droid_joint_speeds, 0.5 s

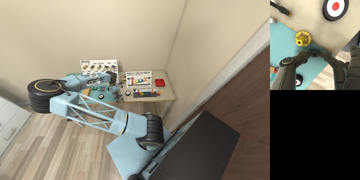R joints -45 66 -69 121 -103 -60 -61, 606 -61 825, 0 0 -100, -99 11 0, 19, tips 0 -23 175, 30 115 165, 0 20 177, -30 115 164. Torso joints 489. Base. Camera 0 155 1636, 50 -41 -77, -63 -78 0

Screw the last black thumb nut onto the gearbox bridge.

[0.01, -0.11, -0.15, 0.08, -0.14, -0.06, -0.08, 0.97, 0.000, 0.000, 0.000, 0.000, -0.026, 0.016, 0.000, 0.000, 0.000, 0.000, -0.025, 0.015, -0.002, 0.000, 0.000, 0.000]
